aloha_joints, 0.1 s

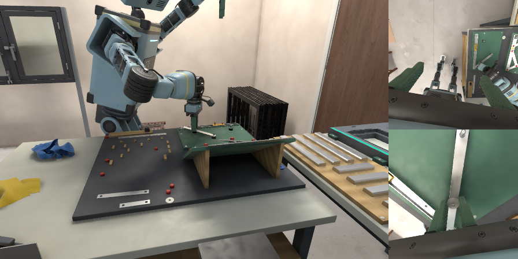R joints 69 58 -77 122 63 -84 77, 361 -258 53, 0 0 -100, -24 -97 0, 22. L joints 142 0 -87 46 -64 115 -126, 483 16 556, 0 0 -100, 0 -100 0, 110. Torso joints 482. Base. Camera 419 -1247 445, -6 92 -38, 100 6 0
[2.475, -0.007, -1.519, 0.810, -1.112, 2.016, -2.200, 1.00, 1.198, 1.006, -1.343, 2.122, 1.106, -1.467, 1.340, 0.20, 0.482, 0.000, 0.000, 0.000]

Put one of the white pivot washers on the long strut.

[2.476, -0.008, -1.519, 0.808, -1.112, 2.016, -2.201, 1.00, 1.197, 1.005, -1.344, 2.121, 1.105, -1.466, 1.341, 0.00, 0.482, 0.000, 0.000, 0.000]
